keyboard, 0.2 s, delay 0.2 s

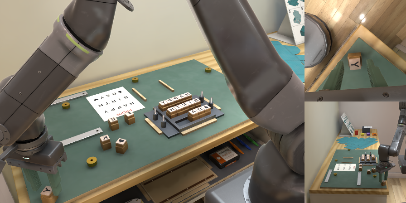R -249 473 424, 0 100 0, -96 0 27, 42. Base. Camera 528, -2 52 85, 100 3 0

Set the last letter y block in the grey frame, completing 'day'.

> f4 x40
